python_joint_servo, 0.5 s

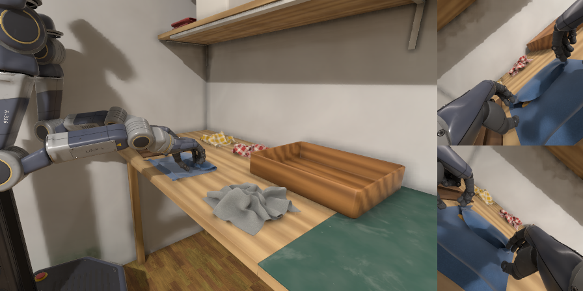R joints -32 -9 36 104 37 -41 -36, 491 -174 794, 40 14 -91, 86 30 42, 27, tips 15 26 125, 21 68 125, 4 68 125, -12 69 121, -27 71 109. L joints -18 -2 -22 100 -44 -51 51, 471 15 795, 42 -2 -91, -91 4 -42, 28, tips 15 -25 124, 24 -68 125, 6 -69 126, -10 -40 66, -22 -39 59. Torso joints 553. Base. Camera 226 -893 1070, 44 86 -27, 89 -46 1
right.servo_j([-0.551, -0.158, 0.632, 1.815, 0.646, -0.717, -0.633])
right.gripper.move(0.027)
right.move_thumb(0.015, 0.026, 0.125)
right.move_index(0.021, 0.068, 0.125)
right.move_middle(0.004, 0.068, 0.125)
right.move_ring(-0.012, 0.069, 0.121)
right.move_little(-0.027, 0.071, 0.109)
left.servo_j([-0.318, -0.037, -0.376, 1.743, -0.775, -0.887, 0.887])
left.gripper.move(0.028)
left.move_thumb(0.015, -0.025, 0.124)
left.move_index(0.024, -0.068, 0.125)
left.move_middle(0.006, -0.069, 0.126)
left.move_ring(-0.010, -0.040, 0.066)
left.move_little(-0.022, -0.039, 0.059)
torso.move(0.553)
base.move(0.000, 0.000, 0.000)

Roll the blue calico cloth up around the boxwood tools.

right.servo_j([-0.483, 0.057, 0.762, 1.852, 0.583, -1.278, -0.812])
right.gripper.move(0.032)
right.move_thumb(0.015, 0.023, 0.125)
right.move_index(0.021, 0.070, 0.125)
right.move_middle(0.004, 0.070, 0.125)
right.move_ring(-0.012, 0.071, 0.121)
right.move_little(-0.027, 0.073, 0.109)
left.servo_j([-0.267, 0.003, -0.315, 1.894, -0.299, -1.085, 0.376])
left.gripper.move(0.032)
left.move_thumb(0.015, -0.023, 0.124)
left.move_index(0.024, -0.070, 0.125)
left.move_middle(0.006, -0.071, 0.126)
left.move_little(-0.021, -0.039, 0.059)
